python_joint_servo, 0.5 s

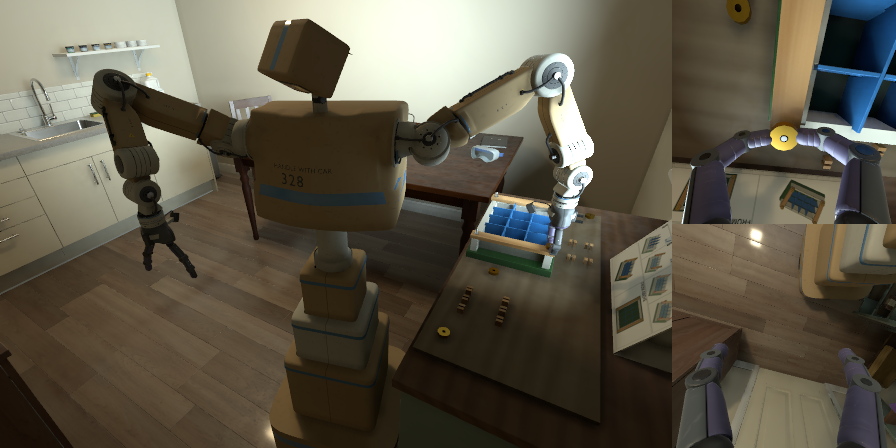R joints -39 136 19 129 -46 9 67, 295 -367 148, 0 0 -100, 0 100 0, 126, tips 0 -74 146, 0 74 147. L joints 32 130 -120 104 -8 20 63, -95 637 96, -1 0 -100, -100 10 1, 22, tips 0 20 129, 0 -19 130. Torso joints 522. Base. Camera 910 327 713, -82 -28 -49, -29 96 -6
right.servo_j([-0.677, 2.376, 0.329, 2.254, -0.803, 0.159, 1.165])
right.gripper.move(0.126)
right.move_thumb(0.000, -0.074, 0.146)
right.move_index(0.000, 0.074, 0.147)
left.servo_j([0.555, 2.275, -2.088, 1.818, -0.136, 0.343, 1.099])
left.gripper.move(0.022)
left.move_thumb(0.000, 0.020, 0.129)
left.move_index(0.000, -0.019, 0.130)
torso.move(0.522)
base.move(0.000, 0.000, 0.000)

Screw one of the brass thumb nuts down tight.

right.servo_j([-0.676, 2.375, 0.328, 2.256, -0.804, 0.158, 1.165])
left.servo_j([0.397, 2.221, -2.110, 1.820, 0.059, 0.342, 0.265])
left.gripper.move(0.007)
left.move_thumb(0.000, 0.009, 0.124)
left.move_index(0.000, -0.001, 0.120)
